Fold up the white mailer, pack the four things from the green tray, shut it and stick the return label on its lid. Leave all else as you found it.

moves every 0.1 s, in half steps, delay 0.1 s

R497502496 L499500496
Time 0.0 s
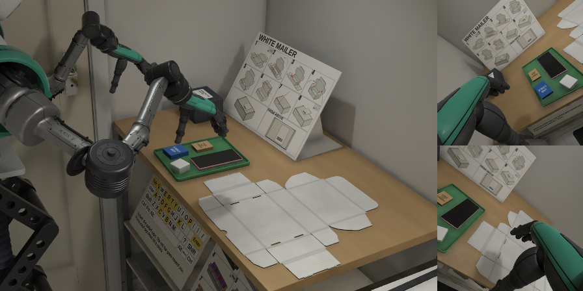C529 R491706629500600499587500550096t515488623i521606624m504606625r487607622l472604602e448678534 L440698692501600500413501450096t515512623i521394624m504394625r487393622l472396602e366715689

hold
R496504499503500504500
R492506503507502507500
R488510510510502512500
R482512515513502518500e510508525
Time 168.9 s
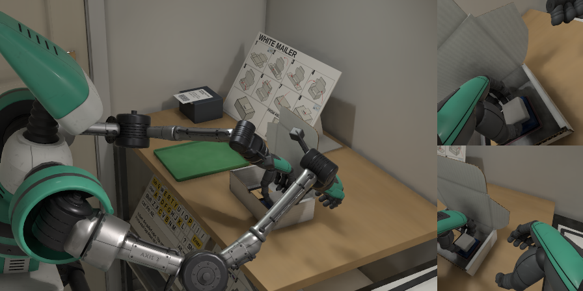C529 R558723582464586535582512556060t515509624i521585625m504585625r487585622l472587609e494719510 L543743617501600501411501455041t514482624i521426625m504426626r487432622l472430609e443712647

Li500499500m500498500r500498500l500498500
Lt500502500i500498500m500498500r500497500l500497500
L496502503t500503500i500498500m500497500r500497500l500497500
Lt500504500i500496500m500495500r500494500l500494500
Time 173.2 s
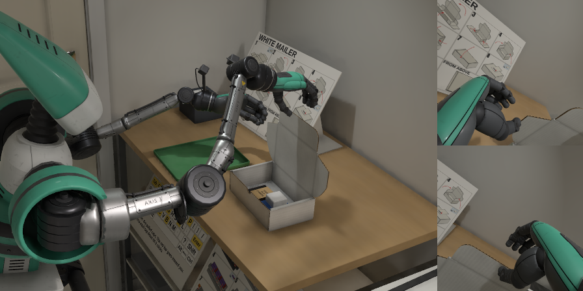C529 R555688635536592517582460541039t515520624i521574625m504575625r488574622l472576609e491694548 L532714676570526433431500428026t515474624i521432625m504432625r487431621l472429610e402734672

L498502500
L498502502
hold
hold
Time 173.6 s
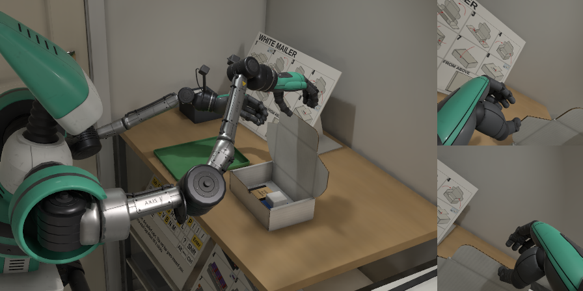C529 R555688636536592517582460541039t515520624i521574625m504575625r488574622l472576609e491694548 L533714676570526433431500428026t515474624i521432625m504432625r487431621l472429610e403734671

hold
R496516501502502498500t500504500i500496500m500495500r500496500l500496500
R494530499503502495500i500498500m500499500
R494538499501502496500t500501500m500498500r500498500l500499500e510528474
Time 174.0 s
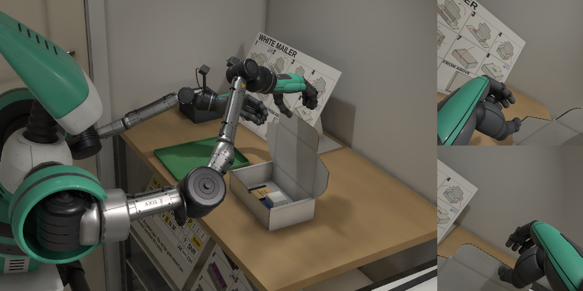C529 R555691636538591518582458540034t515523624i521571625m504572625r488571622l472573609e491697547 L533714676570526433431500428026t515474624i521432625m504432625r487431621l472429610e403734671

R496536501501500496500t500501500i500499500m500499500r500499500l500499500
R494528501501500496500t500507499i500496499m500497499
R494520501t500503500i500496500m500495500r500496500l500496500
R496510501t500502500i500496500m500495500r500494500l500495500
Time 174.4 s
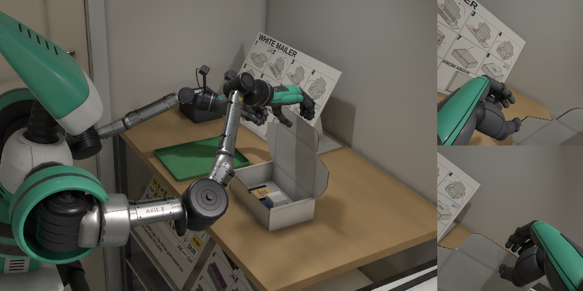C529 R554697635540590519581456539027t515527623i521569625m504569625r488570622l472572609e492702544 L533714676570526433431500428026t515474624i521432625m504432625r487431621l472429610e403734672

Rt500501501i500497501l500495500
Ri500496500m500495500r500494500l500495500
Rt500503500i500495500m500495500r500494500l501494500
Rt500504500i500495500m500495500r500494500l501494500
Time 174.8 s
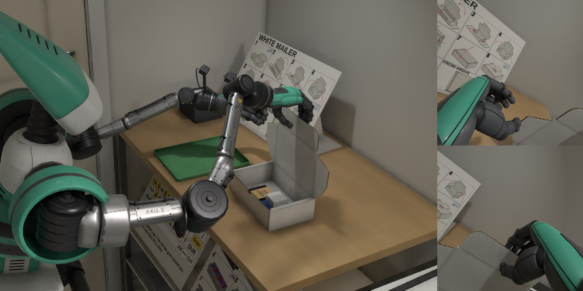C529 R554697635540590518581456539021t515528624i521564625m504563625r488562622l472565609e492702544 L533714676570526433431500428026t515474624i521432625m504432625r487431621l472429610e403734672

Rt500504500i500495500m500495500r500494500l500494500
Rt500504500i500495500m500495500r500494500l500494500
Rt500504500i500495500m500495500r500494500l500494500
Rt499504500i500495500m500495500r500494499l500494500
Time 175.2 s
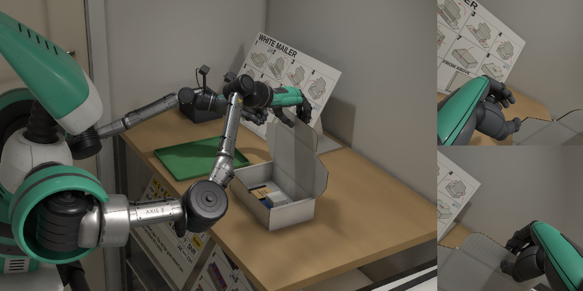C529 R554697635540590518581456539009t516533624i521558626m504557625r487555622l472557610e492702544 L533714676570526433431500428026t515474624i521432625m504432625r487431621l472429610e403734672

Rt499504500i500495500m500495500l500499500
Rt499500500i500494500m500495500r500499500
Rt500506498i500498499m500500499r500499500l501498499
Rt501512496i500496497m500499498r501498499l500498499
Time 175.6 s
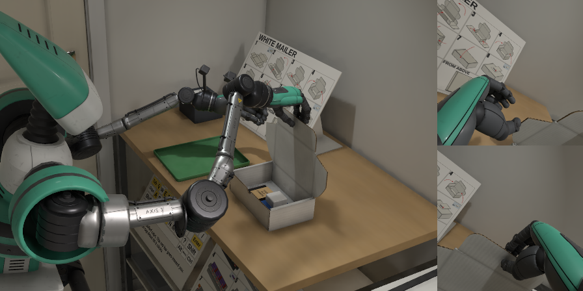C529 R554697635540590518581456540003t515534624i521552626m504552625r487553622l472556610e492702544 L533714676570526433431500428026t515474624i521432625m504432625r487431621l472429610e403734672

Rt502518494i499494496m500498498r501496498
hold
R496500501503502495500l501498500
R489502496512502478500i500494498m500497499
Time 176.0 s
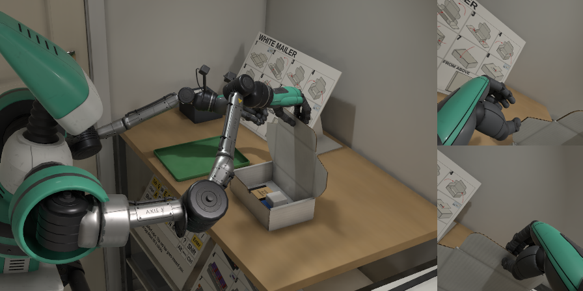C529 R554697635541589519580455539000t515537624i520552624m504552624r488552622l472556609e492702544 L533714676570526433431500428026t515474624i521432625m504432625r487431621l472429610e403734672

R481506493520500460500
R476510490522500452500r500497499l501498499
R476514490524500451500
R476520492524500451500t501515495e493560446
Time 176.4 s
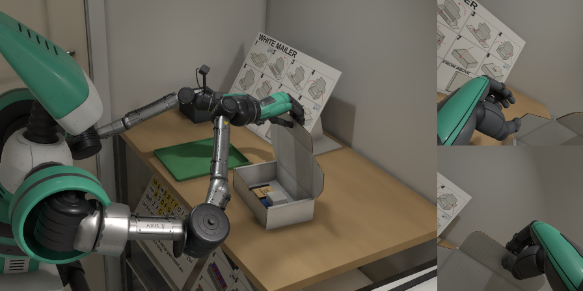C529 R551698633567567531560426530001t515537624i521553625m504552624r487552622l472556609e493715533 L533714676570526433431500428026t515474624i521432625m504432625r487431621l472429610e403734672

R474526492524500451500e490556451
R474534490523500454500e485556458
R478544491521502458500e480552467
R485552494517502467500
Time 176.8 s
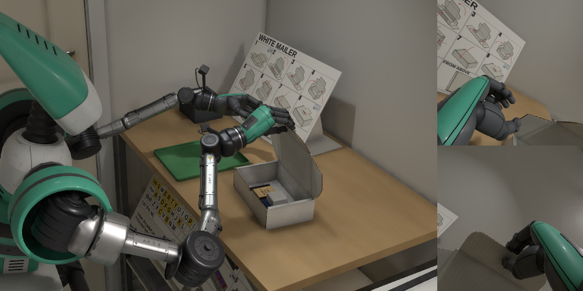C529 R546701631585534540530406516000t515539623i521553625m504553625r487553622l472557610e490726526 L532714676570526433431500428026t515474624i521432625m504432625r487431621l472429610e403734672

R491556497511500480500t501509497i499494498l500497499
R498554500t500502499i500498499m500498499r500498499l499500500
R502548502t500498501i500501500m500500499r500501500l500503501
R505546503499502504500t500497500m500501500l500504501
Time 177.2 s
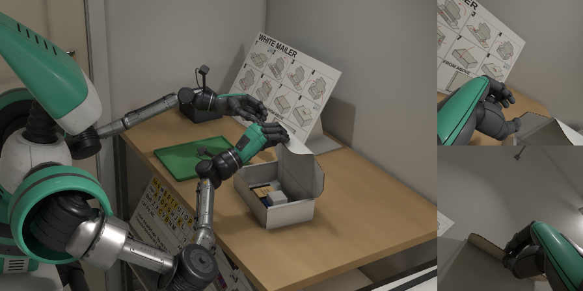C529 R544710631587524542521403512001t515538624i521554625m503554625r487553622l472556609e487731524 L533714676570526433431500428026t515474624i521432625m504432625r487431621l472429610e403734671

R507542505t500497500i500502500m500501500r500502500l500504500
R513538508499500504500i500502499m500500499r500502500l500504500
R518536511t500496500i500506500m500503499r500504499l500507500
R515526508t500489500i500513500m501509499r501510499l500510500
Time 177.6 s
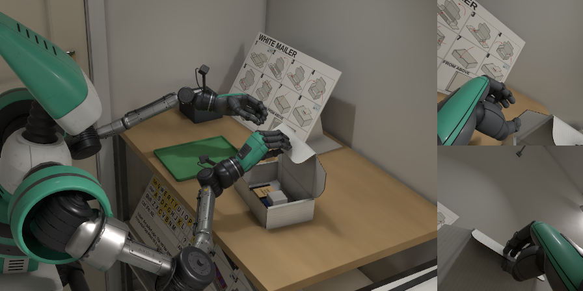C529 R546716632587525542522403512013t515533624i521559625m503563627r486559623l473562610e486733526 L533714676570526433431500428026t515474624i521432625m504432625r487431621l472429610e403734671

R505514503t501486500i500513500m501509498r500514498l500510500
R487494494t500493500i500507500m502507497r501513498e507494483
R471478485498500502500t500499500r502509498
R465464461496500511500t500502500m501500499r501500500
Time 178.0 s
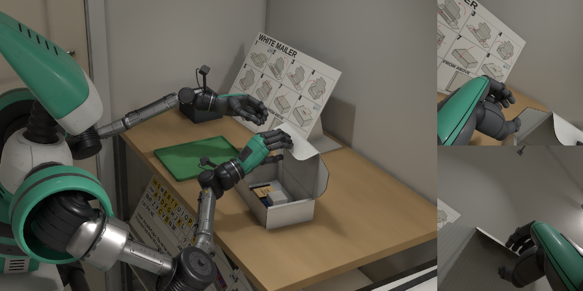C529 R545716631587526542523404512035t515522624i521572626m504573624r487573621l473571610e486733525 L533714676570526433431500428026t515474624i521432625m504432625r487431621l472429610e403734672

R467458437493502521500i500497500m500498501r500496501
R488464419493502540500t500501500m499497501e514480425
R513478411492502558500m499497501e516468426
R530490416501500567500e513466431
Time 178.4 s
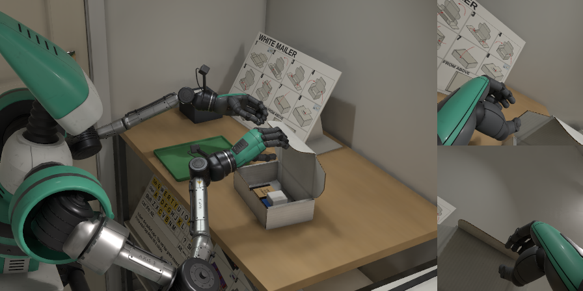C529 R542709613576553538551415517031t515524624i521569626m504570625r488570621l473572610e489729510 L533714676570526433431500428026t515474624i521432625m504432625r487431621l472429610e403734672

R540498422512498569500
R549504429522498567500i500501500
R552506436529496564500t500502500i500499500m500498500r500498500l500499499
R553508444537494563500t500504499i500496499m500499500
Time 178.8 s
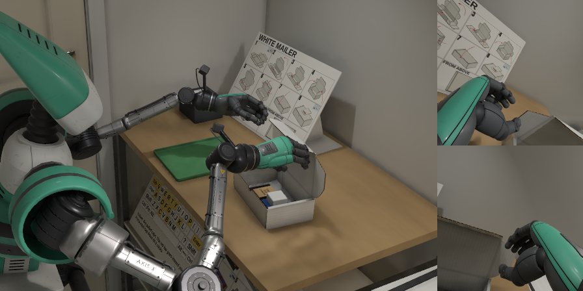C529 R552710598541576550585449508030t515524624i521569626m504569625r488570621l473571609e490725499 L533714676570526433431500428026t515474624i521432625m504432625r487431621l472429610e403734672

R556510450542494558500t500501500i500499500m500499500
R558514462547490551500e489502469
R559520476554488546500e489510482
R557522490559486539500
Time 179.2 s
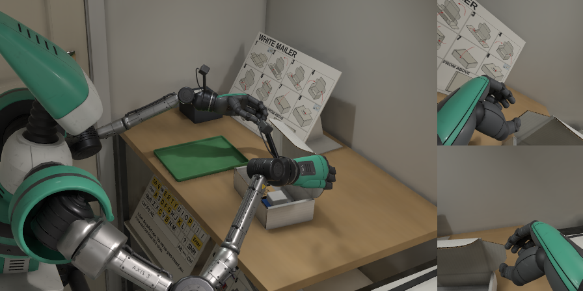C529 R562712591510567573598481503027t515526624i521568626m504568625r488568621l473571609e488725494 L533714676570526433431500428026t515474624i521432625m504432625r487431621l472429610e403734672

R555524503560486530500
R546520506552490522500
R532516507539494514500
R513512504519496507500
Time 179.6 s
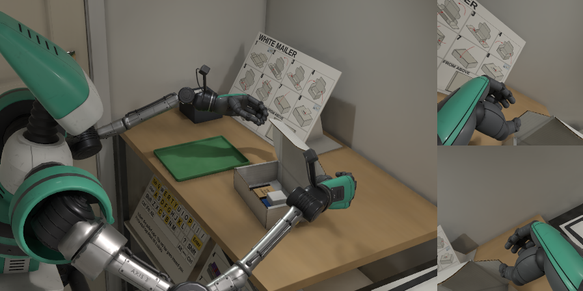C529 R573715592491533594600501509028t515525624i521568626m504568625r488568621l473571609e486729498 L533714676570526433431500428026t515474624i521432625m504432625r487431621l472429610e403734672

hold
R494500503
hold
hold
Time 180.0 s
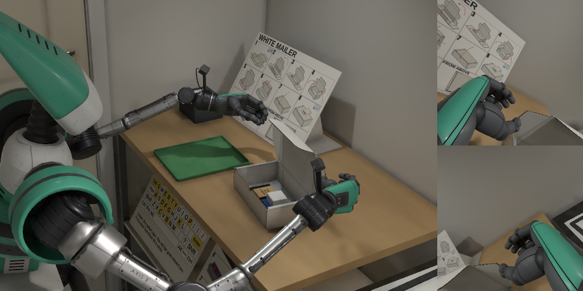C529 R574716592489528596599502510028t515525624i521568626m504568625r488568621l473571609e486731500 L533714676570526433431500428026t515474624i521432625m504432625r487431621l472429610e403734672

hold
R494498503
R492496503500500500500
R492498503
hold
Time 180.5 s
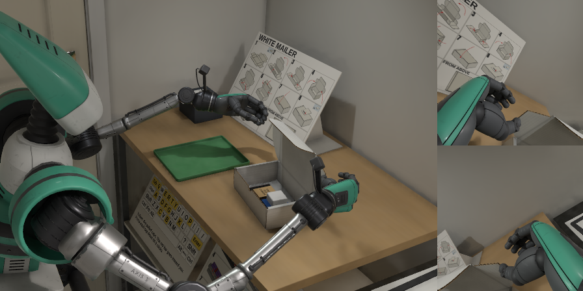C529 R573716592489527596599502510028t515525624i521568626m504568625r488568621l473571609e486731500 L533714676570526433431500428026t515474624i521432625m504432625r487431621l472429610e403734672

hold
hold
R483500509500508500500t500501500i500498500r500499500l500498500 L513502492500508500500i500499500r500502500l500502500
R470500515500514500500t500506499i500496499m500499500 L528502483500516500500t500496500i500502500m500501500
R469500523500512500500t500501500i500499500m501500500 L530502475500514500500t500501500i500499500m501500500
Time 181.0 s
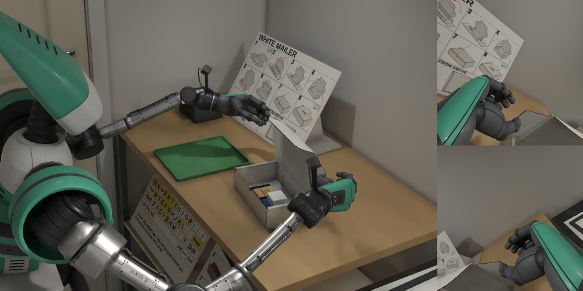C529 R571716594495527596600502505025t515527624i521566625m504568625r488567621l473569609e485732498 L536714674565526429426500432026t515473624i521432625m504432625r487433621l472430610e407732670

R476500528500508500500t500504499i500497499m500499500 L525502469500510500500t500496500i500502500m500501500
R481500532t500499500i500501500m500499500 L519502466500506500500t500501500i500501500
R483500531 L512500465t500498500i500501500
R489498520t500498501 L504502477t500494499i500503500m500502500
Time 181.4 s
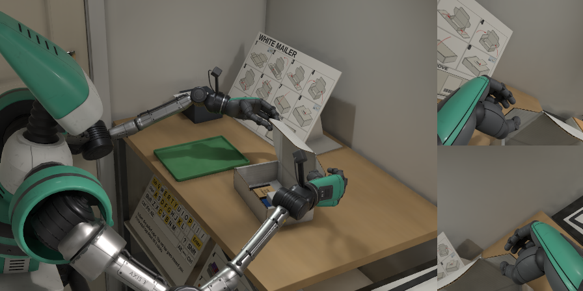C529 R568716599498527596600502501022t515529624i521565625m504567625r488567621l473569609e484734500 L541714668562526426423500436023t515472624i521434625m504433625r487433621l472431610e412732668

Lt500501500i500500501m500501500
Lm500499500
Rt500502500i500499500m500498500r500498500l500498500 Lt500501501i500502500m500502500r500502500l500504500
Rt500505500i500496500m500496500r500496500l500496500 Lt500497501i500507500m500505500r500504500l500506500
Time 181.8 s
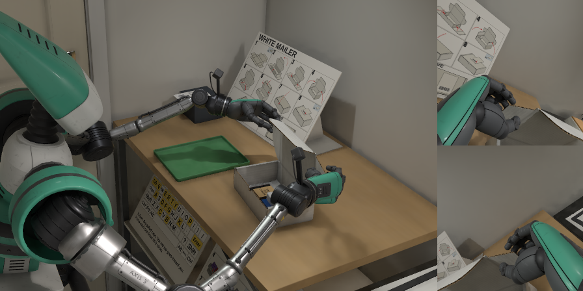C529 R568716601498527596600502501024t515528624i521566625m504566625r488567621l473569609e484735502 L541714666562526426423500436022t515472624i521434626m504434625r487434621l472432610e412732668

Rt500505500m500496500r500496500l500496500 Lr500504500l500506500
Rt500505500i500496500m500496500r500496500l500496500 Lt500495500i500506500m500505500r500505500l500506500
Rt500505500i500496500m500496500r500496500l500496500 Lt500495500i500507500m500505500r500505500l500506500
Rt500504500i500496500m500496500r500496500l500496500 Lt500495500i500507500m500505500r500502500l500506500
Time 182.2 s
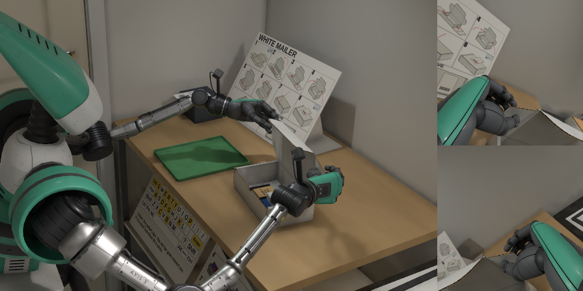C529 R568716601498527596600502501012t515534625i521561625m504561625r488562621l473563609e484735502 L541714666562526426423500436009t515466625i521443626m504441625r487439622l472440610e412732668

Rt500505500i500496500m500495500r500495500l500496500 Lt500495500i500507499m500505500r500498500l500506500
Rt500505500i500496500m500495500r500495500l500496500 Lt500495500m500505500l500505500
Rt500505500i500496500m500495500r500498500l500496500 Lt500495500i500502500m500505500r500498500
Rt500500499i500496500m500495500r500501500l500496500 Lt500497499i499503499m500501499l500505499
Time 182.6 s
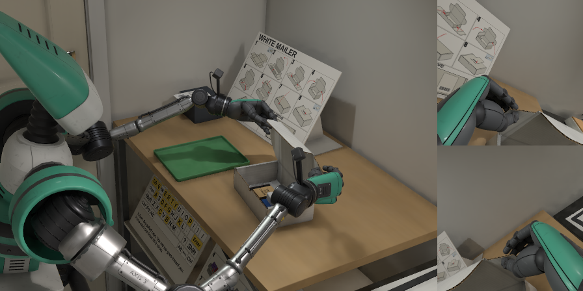C529 R568716601498527596600502501004t515537625i521557625m504556625r488559622l473559609e484735502 L541714666562526426423500436001t515462625i521447626m504445626r487437622l472446610e412732668

Rt500499499i500495500m500500499l500496500 Lt500493497i499506498m500501498r500501500
Rt500504499i500498500m500499499r500499499l500495500 Lt501489496i499508497m500503498
Rt500509498i500499499m500498499 Lt501488495
Rt501513497i499498498m500497499l500497500 Lt501488496r500501500
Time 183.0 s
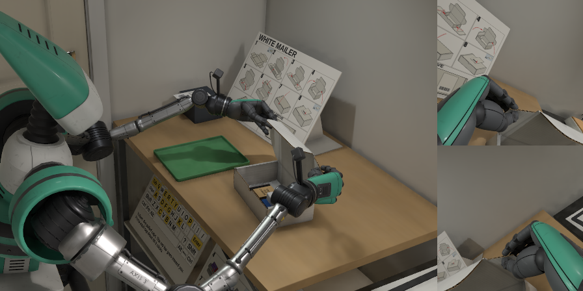C529 R568716601498527596600502501001t515538625i521553625m504555625r488559621l473553609e484735502 L541714666562526426423500436000t515461624i521448626m504445625r487438621l472450609e412732668

Rt501514496i499496498m500496499 Lt501489496i499508497m501504498
Rm500495498r500498499 Lr500501500
Rt501511496i500495498 Lr500501500
Ri500494498
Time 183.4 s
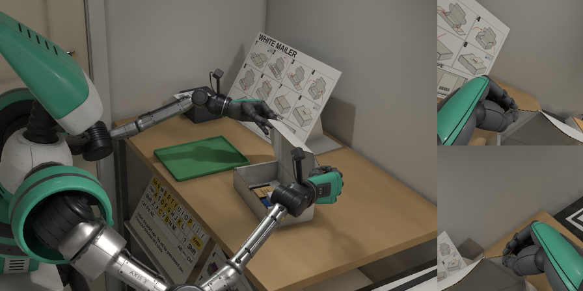C529 R568716601498527596600502502000t515540625i521554625m503556626r487559621l473551609e484735502 L541714666562526426423500436000t515461624i520448626m504445625r487439621l472450609e412732668

hold
Rm501495498
hold
R496502499
L494500503
hold
